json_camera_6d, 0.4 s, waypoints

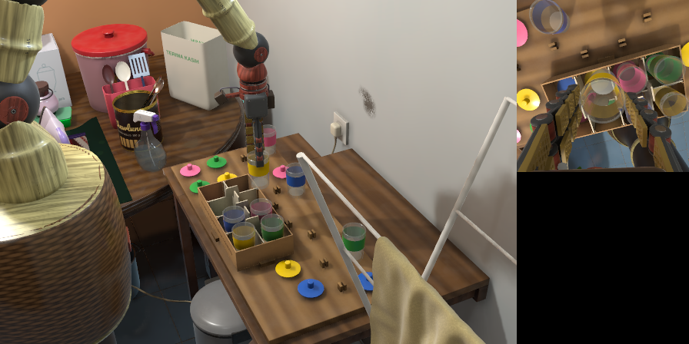R -2 -49 1605, 5 83 56, 15 54 -82, 55. Base. Camera 1085, -5 -83 -56
{"arm": {"position": [-0.002, -0.049, 1.605], "rotation": [0.987, -0.128, 0.099, 0.154, 0.544, -0.825], "gripper": 0.055}, "base": [0.000, 0.000, 0.000]}

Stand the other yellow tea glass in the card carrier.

{"arm": {"position": [-0.028, -0.046, 1.622], "rotation": [0.974, -0.159, 0.161, 0.222, 0.532, -0.817], "gripper": 0.049}, "base": [0.000, 0.000, 0.000]}
